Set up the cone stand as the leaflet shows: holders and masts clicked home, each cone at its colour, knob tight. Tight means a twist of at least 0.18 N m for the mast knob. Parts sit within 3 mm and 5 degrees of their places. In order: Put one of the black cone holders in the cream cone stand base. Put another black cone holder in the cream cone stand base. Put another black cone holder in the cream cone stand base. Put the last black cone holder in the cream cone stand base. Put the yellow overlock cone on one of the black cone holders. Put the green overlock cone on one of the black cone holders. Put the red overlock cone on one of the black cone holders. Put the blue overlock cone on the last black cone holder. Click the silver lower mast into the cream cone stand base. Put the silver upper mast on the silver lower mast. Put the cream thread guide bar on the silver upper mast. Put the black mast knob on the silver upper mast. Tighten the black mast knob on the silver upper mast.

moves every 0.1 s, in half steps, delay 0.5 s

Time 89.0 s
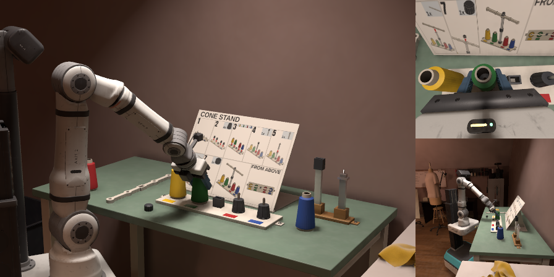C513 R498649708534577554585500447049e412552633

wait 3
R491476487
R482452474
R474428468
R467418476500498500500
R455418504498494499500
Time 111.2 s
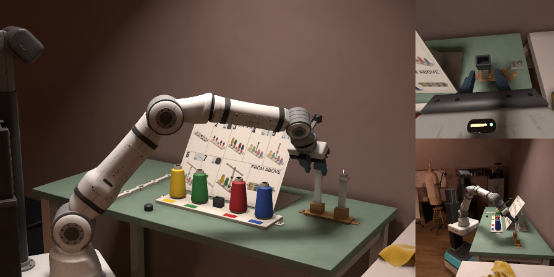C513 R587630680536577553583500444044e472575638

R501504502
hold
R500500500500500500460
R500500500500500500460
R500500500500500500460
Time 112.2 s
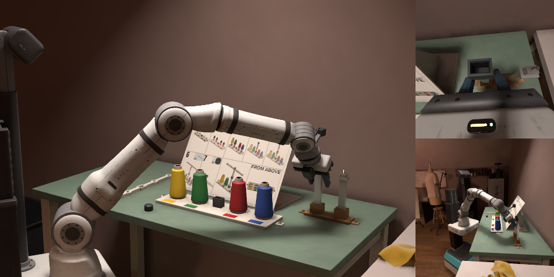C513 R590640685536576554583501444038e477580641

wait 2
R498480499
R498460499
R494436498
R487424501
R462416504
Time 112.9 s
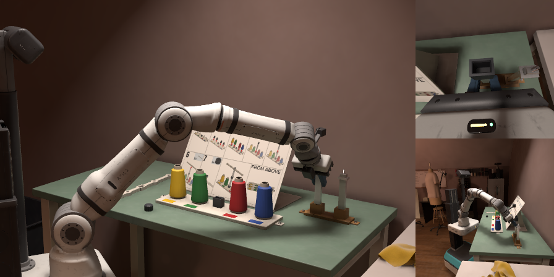C513 R591640685536576554583501444019e477580641

R436418507
R414426509
R404436510
R397448512
R394454514
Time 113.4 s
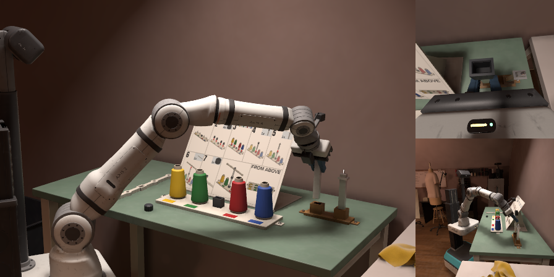C513 R589627685536576554583501444019e475578641

R390460512
R388468514
R386478513
R386488513
R388506514498500499500
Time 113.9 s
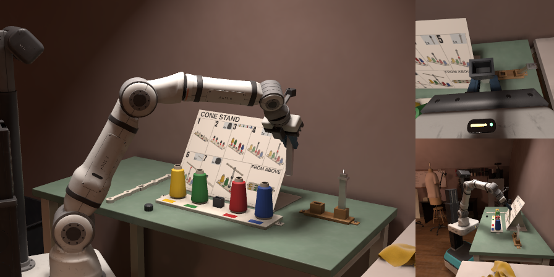C513 R565610689536576554582501443019e454563639

R392526513
R405554512499500502500
R423574509
R444582507
R461578506
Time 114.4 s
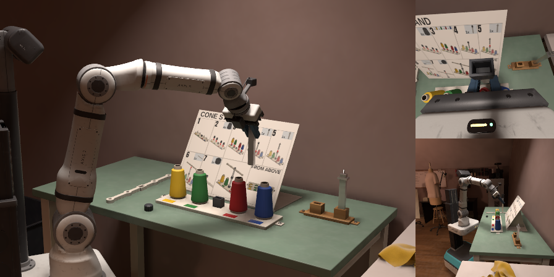C513 R536603693536576554582500443019e426554635

R477568502500500500500
R487552501
R496528499
R500510500
hold
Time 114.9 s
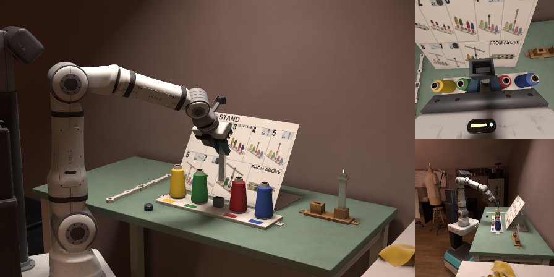C513 R515619696536577553582500443019e409552630

hold
R502504501
R504510501498500499500
R504514501
R500512500
R501512498
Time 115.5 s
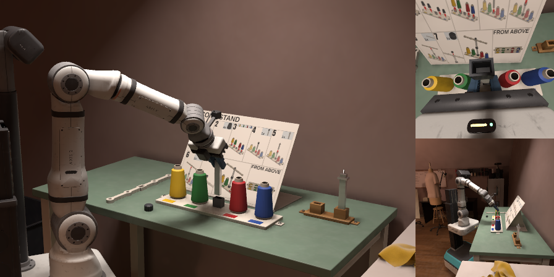C513 R512629697537577553582500443019e409552630

R500516500
R500522500
R500526500
R500524500
R500524500
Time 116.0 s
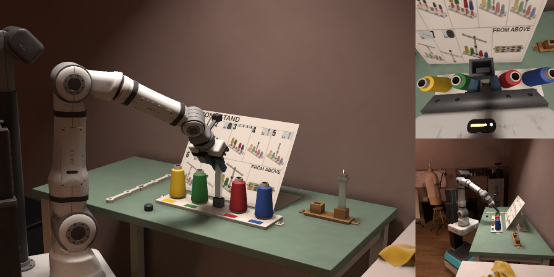C513 R513631697537577552582500443019e411552631

R500524500
R502522501
R502520501
hold
R502508501
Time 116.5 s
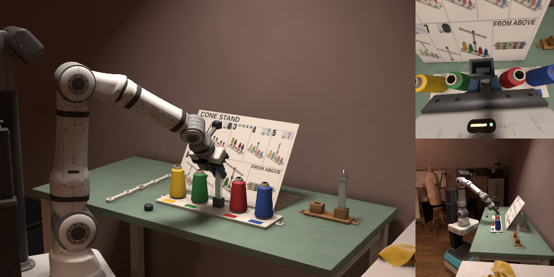C513 R513638697537577552582500443019e413552632

R500498500
R501496498
hold
R501494498
hold
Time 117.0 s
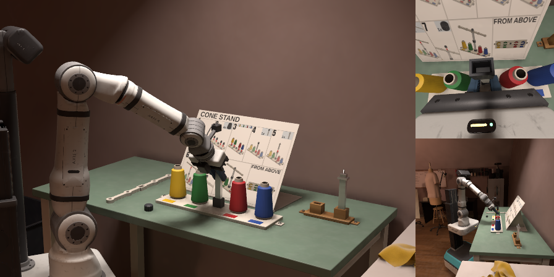C513 R513639697537576553582500443019e414552632

R501496498498500499522
hold
hold
R498500499
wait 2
R500500500
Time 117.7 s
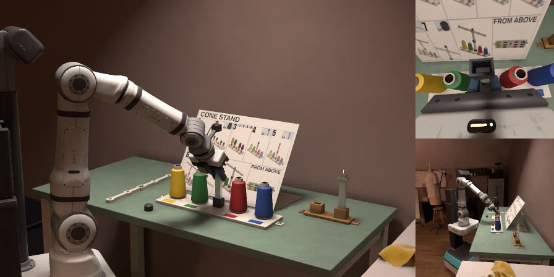C513 R513639697537576553582500443019e413552632

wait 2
R493478490
R484454477
R473430463
R475422456
R503430447
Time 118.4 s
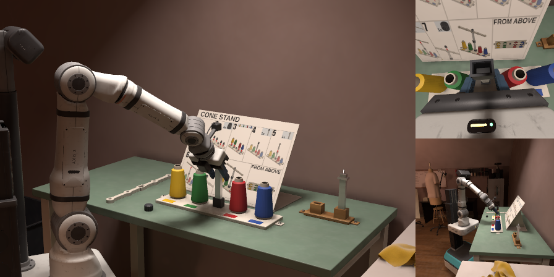C513 R513638697537577552582499443041e413552632

R538446440
R570468443
R586484447
R597496453
R601502458
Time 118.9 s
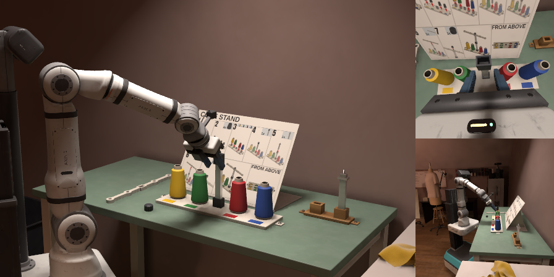C513 R509625690537577552582499443041e402552628

R603504467
R603506475
R605510482
R606514486
R606516493
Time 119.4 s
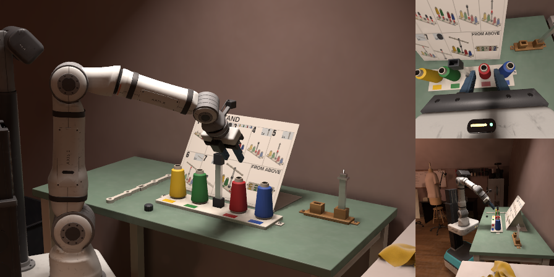C513 R526617675537577553582500443041e413552631

R605516497
R606516499
R606516499
R606516501
R604518501
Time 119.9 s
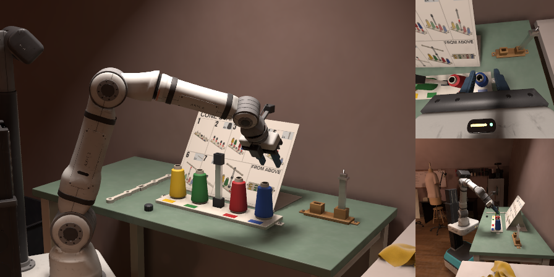C513 R553620668536577552582500443041e439557632

R599524503
R590526507
R570530512502500499500
R548530514
R526518510
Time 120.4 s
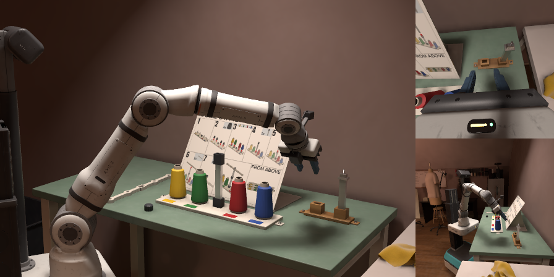C513 R581625666536577552582500443041e465570633

hold
hold
hold
R506518508
R512536516
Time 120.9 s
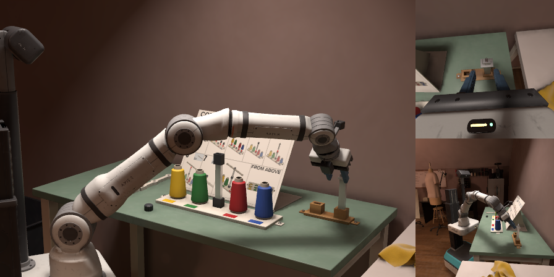C513 R601632668536577553582500443041e486589634

R515544521499500502500
R513538518
R512532516
R511526513
R504514507
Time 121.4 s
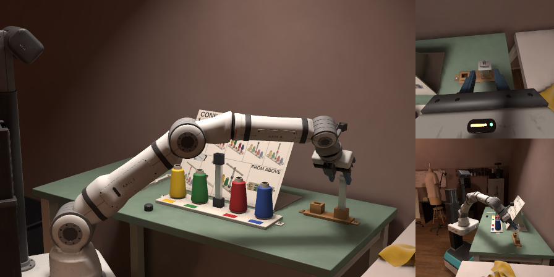C513 R603634669537576553582500443041e487590634

hold
hold
R500500500500500500460
hold
hold
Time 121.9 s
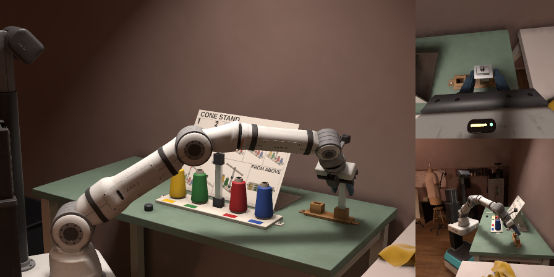C513 R606644673536577553582500443041e491596637

hold
hold
hold
hold
hold
hold
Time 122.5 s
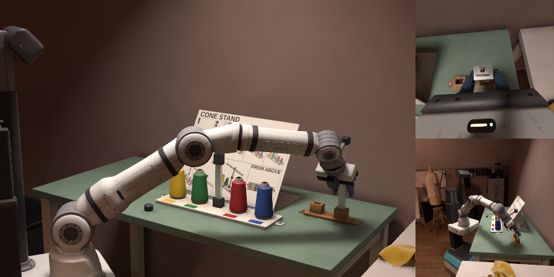C513 R607645674536577553582500443041e492596637

hold
hold
hold
R500482500
R498462499
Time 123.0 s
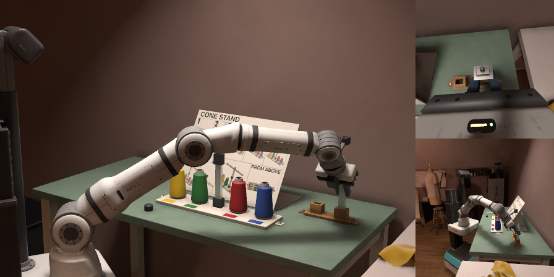C513 R607645674536577553582500443019e492596637

R494444500
R485434502
R456432508502500501500
R427436515
R407444519
R403452520
R401458520
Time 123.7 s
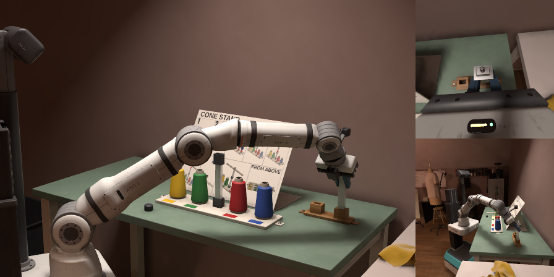C513 R606637674536577553582500443019e491596637

R400458521
R400458521
R401458520
R400458521
R400458521
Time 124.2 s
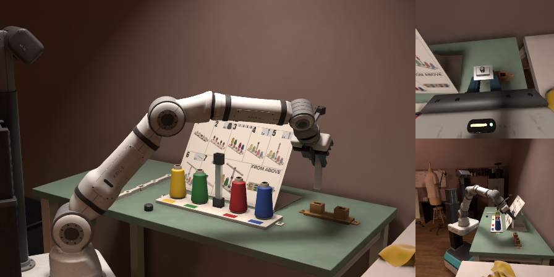C513 R586622679537576553582501443019e473576637

R400458521
R401456520
R400456521
R400458521
R401460520
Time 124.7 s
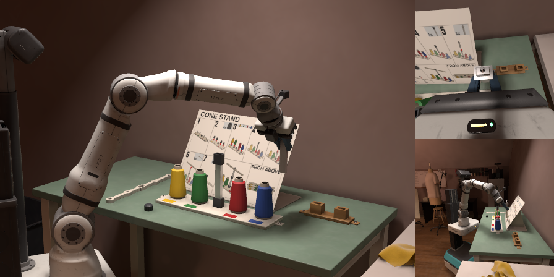C513 R560610685537576553582500443019e448560637

R403464520
R412472518
R423484515
R443502511
R462514508
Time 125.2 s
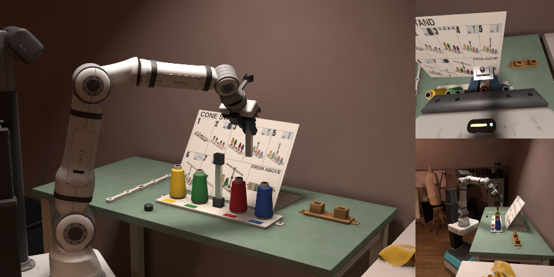C513 R534599692537576553582500443019e424553634

R482514505
hold
hold
hold
R502506501498500499500
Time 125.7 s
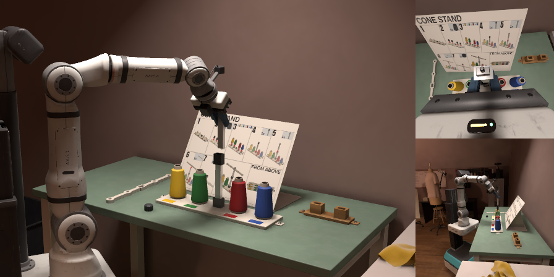C513 R514595696537576553582500443019e406552629

R504512499496502499500
R504514499
R502512501
R500512500
R500516500
R500520500
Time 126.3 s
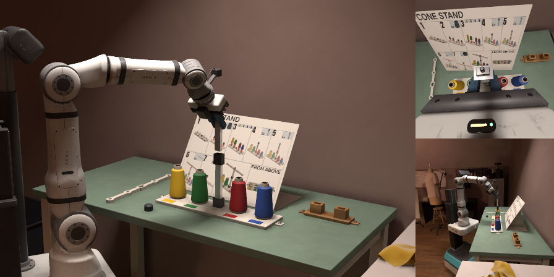C513 R513597697537577552582500443019e404552628

R500524500
R500522500
R500520500
R500520500
R502520501
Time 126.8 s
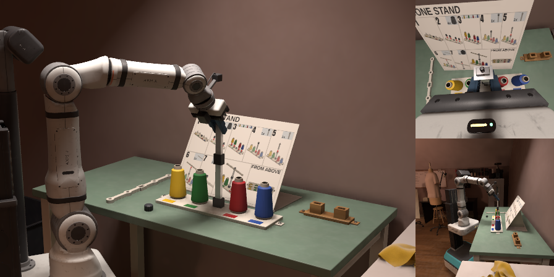C513 R513601697537577552582499442019e405552628

R501522502
R503520503
R502510501
R502500501
R500496500
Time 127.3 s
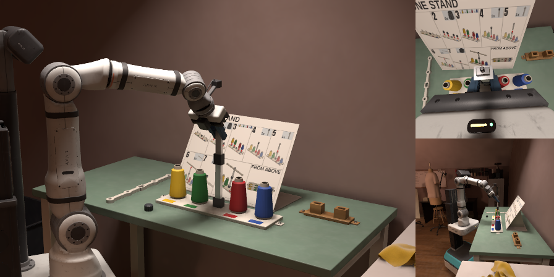C513 R513605697538577552582499442019e405552629

hold
hold
R501496498498500499522
hold
hold
hold
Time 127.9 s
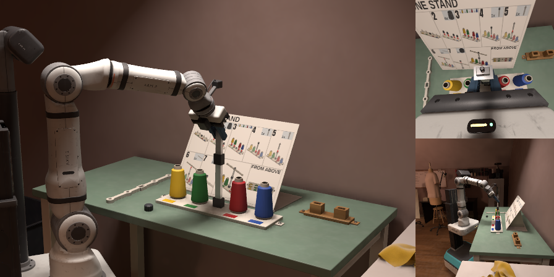C513 R513605697537577552582500442019e405552629

hold
hold
hold
hold
R491476487
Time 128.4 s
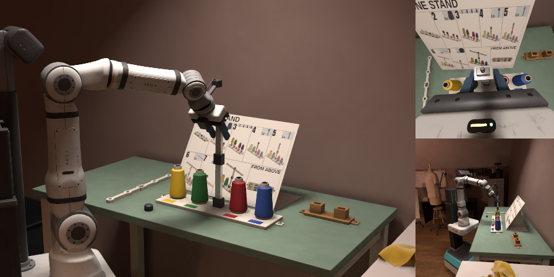C513 R513605697537577552582499442041e405552629

R480450474
R469428464
R459424470500498500505
R437448501
R417482535499500502500
R411510558
R413526565
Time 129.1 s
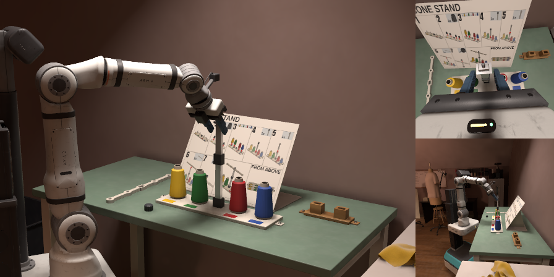C513 R510598693537577551582499442041e402552627

R417538564499498502500
R420548562
R424556562499498502500
R425562560499498502500
R428570556
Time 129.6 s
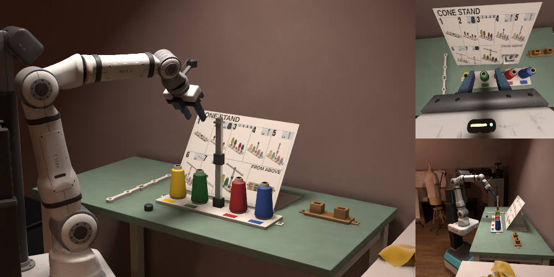C513 R492590699537577551582499443046e391554620

R431576553499498502500
R433580552
R438582551499498504500
R438584549
R441586548499498502500
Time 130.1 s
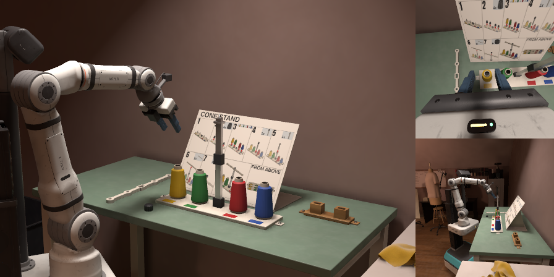C513 R471604716536578551582499443046e393555611

R443588546
R448588545499498502500
R456588546
R463584541
R476574535
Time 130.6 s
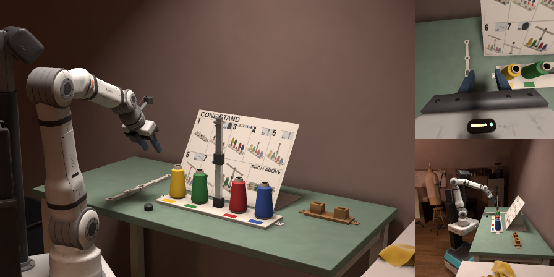C513 R455626730534579550583500444046e402553614

R486556527
R496532515
hold
R500500500
hold
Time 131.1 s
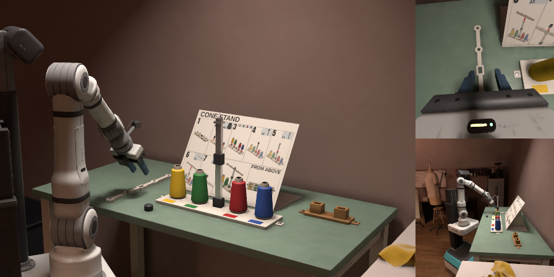C513 R443648742534580550583500445046e409552631

R500500500
hold
hold
R505518510499498502500
R510538522
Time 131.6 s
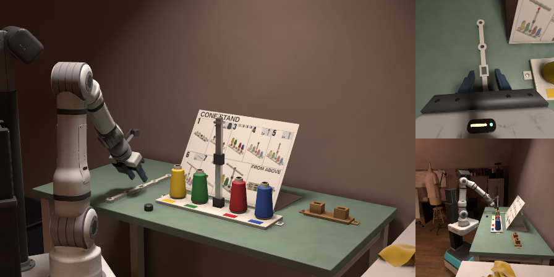C513 R442654745533580551584500445046e410552639

R511544526
R509532519
R505516510
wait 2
R500498500500500500460
R500500500500500500460
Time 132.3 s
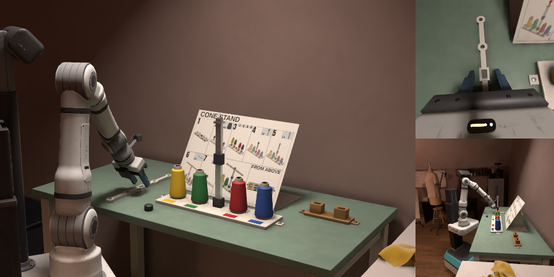C513 R443661748532580551584501446046e411553647

R500500500500500500460
R500500500500498500460
hold
hold
hold
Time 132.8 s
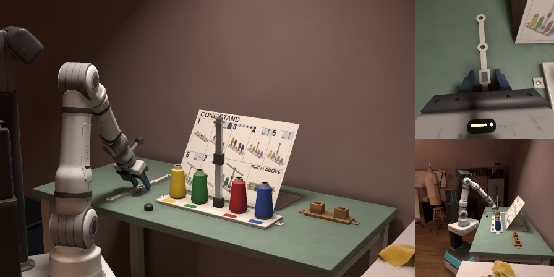C513 R444663749532580551584501446046e412554650

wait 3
R499482498500502500500
R496464493
R493446481500506500500
R490434468500510500500
R488420455500520500500
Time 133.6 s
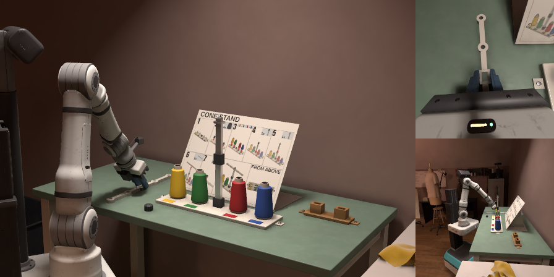C513 R444663749532580551584501447023e412554650

R488410447499528502500
R490408441498534501500
R493406438498538499500
R496408434500540500500
R500406435500540500500
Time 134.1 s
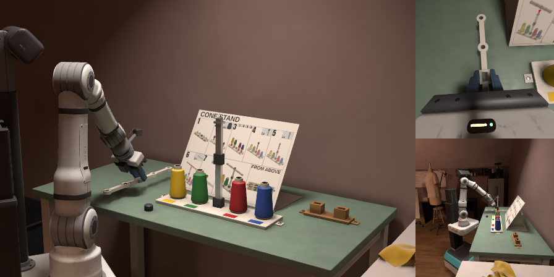C513 R443652746534580550582501443023e410552640

R507408433500538500500
R513408433498540499500
R521410433498540499500
R529412434499540498500
R540414434501540498500
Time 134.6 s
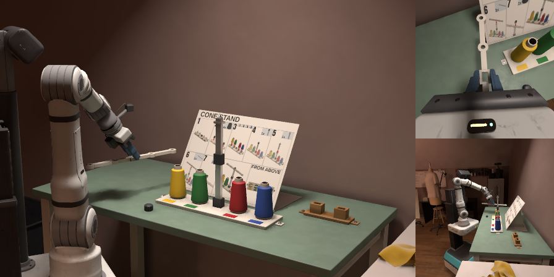C513 R440628730547580537561501421023e408552619

R550416435501540498500
R561424438498540499500
R569430441499540498500
R578434445499540498500
R585440449499540498500
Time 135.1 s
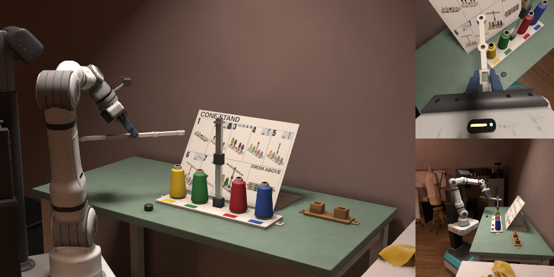C513 R443604713557580518531500405023e408554607

R594450456499540498500
R599458460499540498500
R604466465499540498500
R606476472499540498500
R609490481499538498500
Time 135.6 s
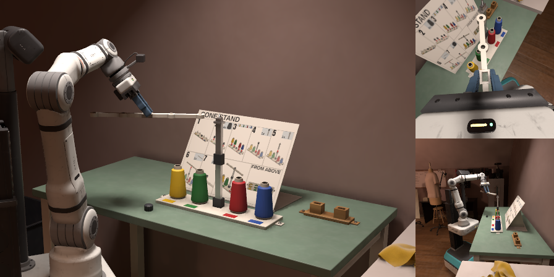C513 R459585696560580498496500400023e403555607

R609502491499534498500
R598514505499526498500
R582522517501518498500
R559524525501510498500
R540522526
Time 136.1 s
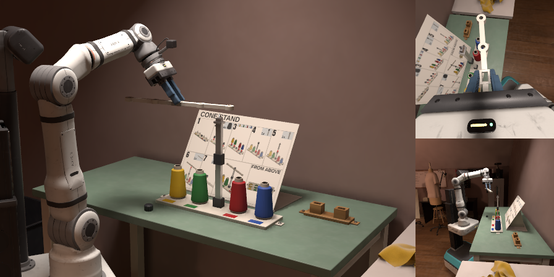C513 R484575686555580477461500408023e403552622

R520514516
hold
hold
hold
R510500515498500499500
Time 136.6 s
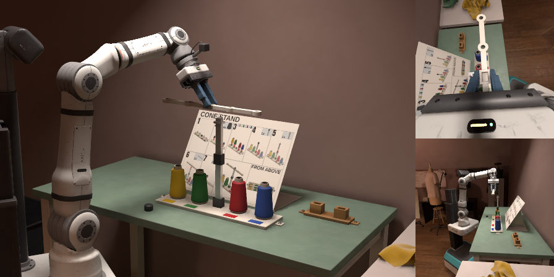C513 R507579687549580466443500418023e416552639

R520502526
R521504529
R513502518498498499500
R505504510
R503512505
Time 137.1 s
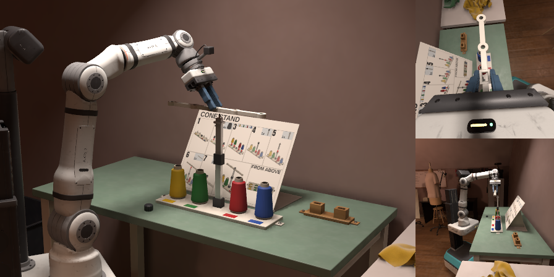C513 R509580689549580466443500418023e418553641

R502516501
R501518498
R499518498
R498516499
R500514500
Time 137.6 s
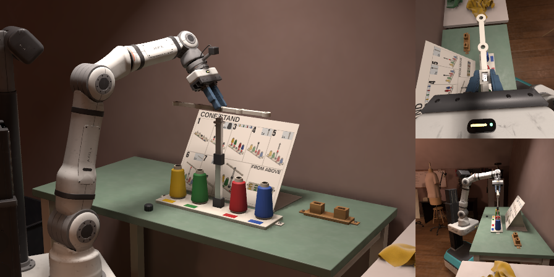C513 R513581694550579465444499417023e422554646

R502512501
R500510500
R498510499
R500510500
R500508500
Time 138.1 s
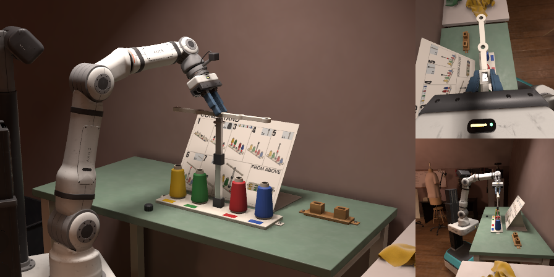C513 R513586694550579465444499417023e422554645

hold
hold
hold
R500500500500500500522
hold
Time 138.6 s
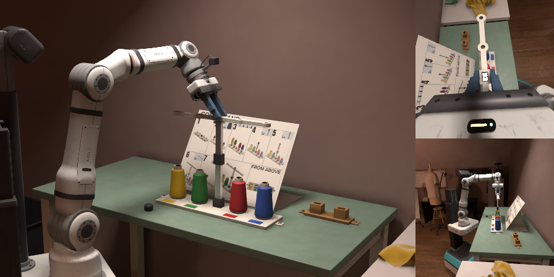C513 R513589694550579465444499417023e421554645

hold
hold
hold
hold
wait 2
R490476507
